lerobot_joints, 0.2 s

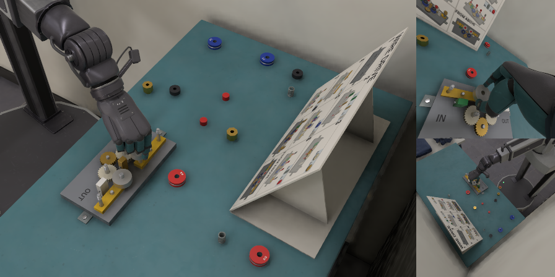R joints 3 81 49 -7 -45 11, 684 -29 74, 0 0 -100, 98 -19 0, 15, tips 15 21 121, 15 68 123, 7 33 71, -8 28 64, -17 31 57. Torso joints 703. Base. Camera 1211 -422 890, -41 48 -77, 75 66 1
{"j1.pos": 2.6, "j2.pos": 81.4, "j3.pos": 49.0, "j4.pos": -6.7, "j5.pos": -44.9, "j6.pos": 11.4, "grip.pos": 16, "thumb_x.pos": 15.0, "thumb_y.pos": 20.8, "thumb_z.pos": 121.5, "index_x.pos": 15.3, "index_y.pos": 68.3, "index_z.pos": 122.8, "middle_x.pos": 7.0, "middle_y.pos": 32.6, "middle_z.pos": 70.8, "ring_x.pos": -7.6, "ring_y.pos": 28.3, "ring_z.pos": 64.4, "little_x.pos": -16.6, "little_y.pos": 31.2, "little_z.pos": 56.7, "t1.pos": 702.8, "forward.pos": 0.0, "left.pos": 0.0, "turn_left.pos": 0.0}

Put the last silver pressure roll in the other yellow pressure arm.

{"j1.pos": 2.6, "j2.pos": 81.3, "j3.pos": 49.7, "j4.pos": -6.9, "j5.pos": -44.8, "j6.pos": 11.5, "grip.pos": 0, "thumb_x.pos": 17.1, "thumb_y.pos": 38.1, "thumb_z.pos": 117.5, "index_x.pos": 17.6, "index_y.pos": 51.4, "index_z.pos": 119.6, "middle_x.pos": 6.9, "middle_y.pos": 32.2, "middle_z.pos": 71.5, "ring_x.pos": -7.8, "ring_y.pos": 28.3, "ring_z.pos": 62.7, "little_x.pos": -16.0, "little_y.pos": 31.4, "little_z.pos": 57.6, "t1.pos": 702.8, "forward.pos": 0.0, "left.pos": 0.2, "turn_left.pos": 0.0}
